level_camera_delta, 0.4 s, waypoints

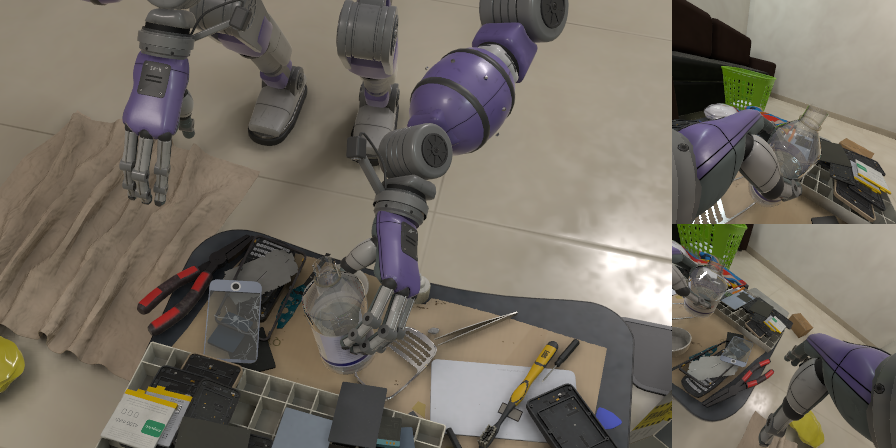R -184 847 824, 0 100 0, -25 0 -97, 96, tips 15 -12 123, 21 106 124, 4 106 125, -13 107 122. L 25 905 631, -65 63 -44, -43 17 89, 59, tips 16 -11 124, 21 -84 125, 4 -86 125, -12 -83 122. Camera 1268, 2 76 65, 100 -2 0

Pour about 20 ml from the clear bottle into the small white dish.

R500500500 L518490507493521473485t501466492i499521497m500512498r501505499
